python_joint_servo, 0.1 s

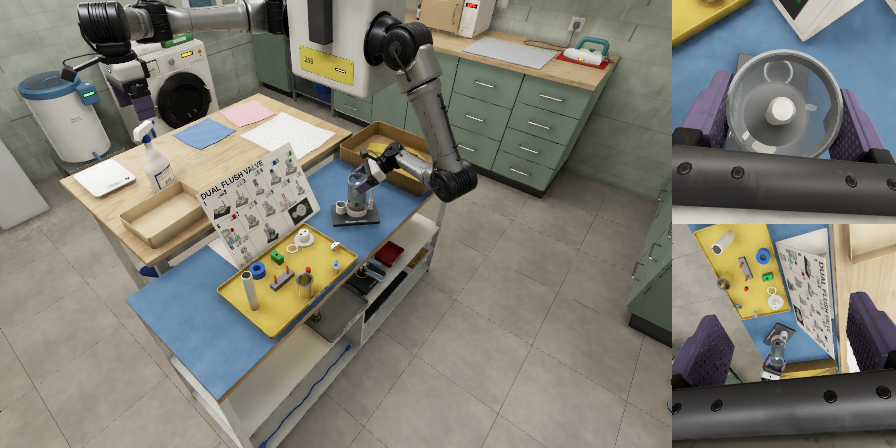R joints 92 28 -75 83 89 -102 -120, 596 -136 621, 4 3 -100, -8 -100 -4, 94. L joints 7 39 -121 114 -67 -69 -90, 9 82 168, 56 -54 -62, -70 -72 0, 75. Torso joints 612. Base. Camera 912 732 1012, -55 -46 -69, -64 77 0
right.servo_j([1.599, 0.485, -1.316, 1.452, 1.549, -1.788, -2.098])
right.gripper.move(0.094)
left.servo_j([0.117, 0.677, -2.110, 1.983, -1.161, -1.196, -1.567])
left.gripper.move(0.075)
torso.move(0.612)
base.move(0.000, 0.000, 0.000)

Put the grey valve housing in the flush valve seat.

left.servo_j([0.116, 0.669, -2.104, 1.954, -1.160, -1.183, -1.549])
left.gripper.move(0.065)
